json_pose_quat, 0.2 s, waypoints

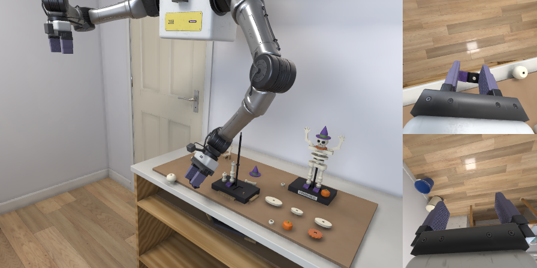R 448 -304 1320, 0 0 -100, 0 100 0, 94. L 262 246 896, 57 -22 -79, -37 -93 -1, 40. Base. Camera 920 828 1366, -73 -61 -32, -65 75 5
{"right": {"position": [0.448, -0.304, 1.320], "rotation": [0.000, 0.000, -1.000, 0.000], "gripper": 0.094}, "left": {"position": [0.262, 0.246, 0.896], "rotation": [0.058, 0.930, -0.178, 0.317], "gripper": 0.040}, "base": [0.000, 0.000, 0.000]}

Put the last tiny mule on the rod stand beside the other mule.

{"left": {"position": [0.257, 0.273, 0.897], "rotation": [0.082, 0.913, -0.251, 0.311], "gripper": 0.001}}
